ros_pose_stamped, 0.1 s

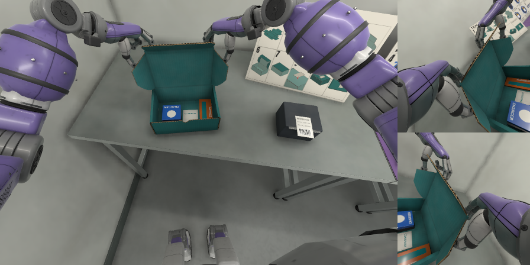R 578 -107 1053, 10 21 -97, 73 65 22, 57, tips 15 11 124, 21 82 125, 4 83 125, -12 83 121. L 580 118 1053, 8 -22 -97, -71 67 -21, 56, tips 14 -11 124, 24 -82 126, 6 -82 125, -10 -40 66. Base. Head -6 60. Camera 102 -7 1389, 49 -5 -87, -10 -99 0
right_pose: {position: {x: 0.5781, y: -0.1074, z: 1.0526}, orientation: {x: 0.401, y: 0.909, z: 0.118, w: 0.001}}
right_gripper: {position: 0.0565}
right_thumb: {thumb_x: 0.0147, thumb_y: 0.0107, thumb_z: 0.1244}
right_index: {index_x: 0.0209, index_y: 0.0818, index_z: 0.1253}
right_middle: {middle_x: 0.0042, middle_y: 0.0827, middle_z: 0.1254}
right_ring: {ring_x: -0.0123, ring_y: 0.0831, ring_z: 0.1214}
left_pose: {position: {x: 0.5804, y: 0.1182, z: 1.0534}, orientation: {x: 0.386, y: -0.915, z: 0.117, w: 0.006}}
left_gripper: {position: 0.0562}
left_thumb: {thumb_x: 0.0143, thumb_y: -0.0111, thumb_z: 0.1241}
left_index: {index_x: 0.0239, index_y: -0.0824, index_z: 0.1258}
left_middle: {middle_x: 0.0061, middle_y: -0.0822, middle_z: 0.1251}
left_ring: {ring_x: -0.0101, ring_y: -0.0402, ring_z: 0.0664}
base: {forward: 0.0000, left: 0.0000, turn_left: 0.000}
head: {pan: -0.101, tilt: 1.050}

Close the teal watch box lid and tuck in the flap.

right_pose: {position: {x: 0.5757, y: -0.1011, z: 1.0526}, orientation: {x: 0.401, y: 0.909, z: 0.119, w: 0.001}}
right_gripper: {position: 0.0559}
right_thumb: {thumb_x: 0.0149, thumb_y: 0.0117, thumb_z: 0.1244}
right_index: {index_x: 0.0209, index_y: 0.0820, index_z: 0.1253}
right_middle: {middle_x: 0.0042, middle_y: 0.0825, middle_z: 0.1253}
right_ring: {ring_x: -0.0123, ring_y: 0.0829, ring_z: 0.1214}
left_pose: {position: {x: 0.5769, y: 0.1135, z: 1.0524}, orientation: {x: 0.386, y: -0.915, z: 0.118, w: 0.006}}
left_gripper: {position: 0.0559}
left_thumb: {thumb_x: 0.0148, thumb_y: -0.0113, thumb_z: 0.1241}
left_index: {index_x: 0.0236, index_y: -0.0823, index_z: 0.1258}
left_middle: {middle_x: 0.0060, middle_y: -0.0824, middle_z: 0.1251}
left_ring: {ring_x: -0.0101, ring_y: -0.0400, ring_z: 0.0663}
base: {forward: -0.0001, left: 0.0000, turn_left: 0.000}
